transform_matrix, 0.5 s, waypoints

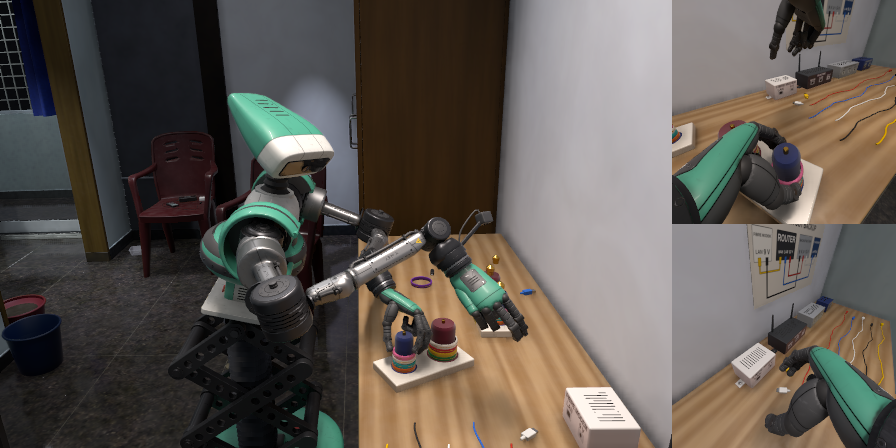R 587 -423 204, 47 16 -87, 32 -95 0, 65, tips 14 7 124, 24 86 126, 7 87 125, -10 40 66, -21 39 59. L 398 -294 72, -9 -56 -82, -96 28 -8, 47, tips 16 -15 125, 24 -74 125, 7 -80 126, -11 -43 56, -22 -42 51. Base. Camera 313 -1359 742, -5 94 -33, 100 4 -4
right matrix: 0.824 0.318 0.470 0.587 0.274 -0.948 0.162 -0.423 0.497 -0.004 -0.868 0.204; gripper: 0.065; thumb: 0.014 0.007 0.124; index: 0.024 0.086 0.126; middle: 0.007 0.087 0.125; ring: -0.010 0.040 0.066; little: -0.021 0.039 0.059
left matrix: -0.273 -0.957 -0.095 0.398 -0.777 0.277 -0.565 -0.294 0.567 -0.080 -0.820 0.072; gripper: 0.047; thumb: 0.016 -0.015 0.125; index: 0.024 -0.074 0.125; middle: 0.007 -0.080 0.126; ring: -0.011 -0.043 0.056; little: -0.022 -0.042 0.051
base: 0.000 0.000 0.000

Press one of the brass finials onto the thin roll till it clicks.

right thumb: 0.015 0.007 0.125; index: 0.024 0.087 0.126; middle: 0.007 0.086 0.125; ring: -0.010 0.040 0.065; little: -0.021 0.039 0.060
left matrix: -0.273 -0.957 -0.094 0.398 -0.777 0.277 -0.565 -0.295 0.567 -0.081 -0.820 0.072; gripper: 0.064; thumb: 0.015 -0.007 0.125; index: 0.024 -0.085 0.125; middle: 0.007 -0.086 0.125; ring: -0.010 -0.041 0.062; little: -0.021 -0.039 0.055
